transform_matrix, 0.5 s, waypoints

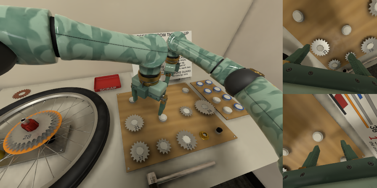R 647 -284 84, 1 1 -100, 86 -50 0, 61. L 467 -111 125, 1 0 -100, -77 -64 -1, 110. Base. Head -14 43. Camera 205 -20 442, 71 -18 -68, -25 -97 0
right matrix: 0.504 0.864 0.010 0.647 0.864 -0.504 0.012 -0.284 0.016 0.003 -1.000 0.084; gripper: 0.061
left matrix: 0.640 -0.769 0.010 0.467 -0.769 -0.640 0.003 -0.111 0.004 -0.009 -1.000 0.125; gripper: 0.110
base: 0.000 0.000 0.000
head: -0.248 0.751

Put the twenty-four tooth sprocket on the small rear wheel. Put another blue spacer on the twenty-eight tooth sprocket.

right matrix: 0.504 0.864 0.010 0.647 0.864 -0.504 0.014 -0.284 0.017 0.002 -1.000 0.084
left matrix: 0.640 -0.769 0.010 0.467 -0.769 -0.640 0.004 -0.111 0.003 -0.010 -1.000 0.125
base: 0.000 -0.131 0.000
